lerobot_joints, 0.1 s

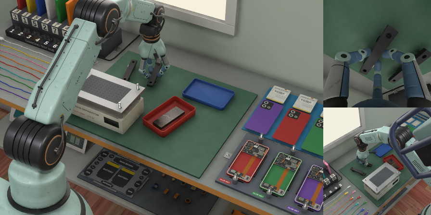R joints -5 45 69 -1 56 -101, 600 54 33, 0 0 -100, -28 96 0, 24, tips 0 -23 146, 15 11 145, -16 11 144. Torso joints 236. Base. Camera -679 -787 1222, 63 40 -66, 52 -85 -2
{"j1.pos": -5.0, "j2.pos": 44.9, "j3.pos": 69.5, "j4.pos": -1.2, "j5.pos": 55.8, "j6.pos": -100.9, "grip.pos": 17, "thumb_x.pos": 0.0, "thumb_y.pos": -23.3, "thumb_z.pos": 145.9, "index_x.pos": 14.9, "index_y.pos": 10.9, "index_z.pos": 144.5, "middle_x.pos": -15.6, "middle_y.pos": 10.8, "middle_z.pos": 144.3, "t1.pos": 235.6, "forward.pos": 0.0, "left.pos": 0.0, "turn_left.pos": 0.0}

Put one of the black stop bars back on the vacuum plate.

{"j1.pos": -5.0, "j2.pos": 44.7, "j3.pos": 69.5, "j4.pos": -1.2, "j5.pos": 56.0, "j6.pos": -100.9, "grip.pos": 7, "thumb_x.pos": 0.0, "thumb_y.pos": -16.9, "thumb_z.pos": 143.3, "index_x.pos": 11.7, "index_y.pos": 7.1, "index_z.pos": 142.8, "middle_x.pos": -12.5, "middle_y.pos": 7.2, "middle_z.pos": 142.6, "t1.pos": 235.6, "forward.pos": 0.0, "left.pos": -0.1, "turn_left.pos": 0.0}
